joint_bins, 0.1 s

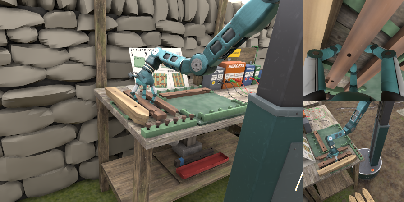R joints -35 33 63 40 -89 102, 445 340 24, 0 1 -100, 42 -91 -1, 64, tips 0 -43 152, 34 19 152, -34 20 151. Torso joints 701. Base. Camera -528 431 388, 93 -13 -35, -11 -99 6

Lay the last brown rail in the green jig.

128 128 128 128 128 128 80 128 130 128 126 127 128 129 127 128 128 128 128 128
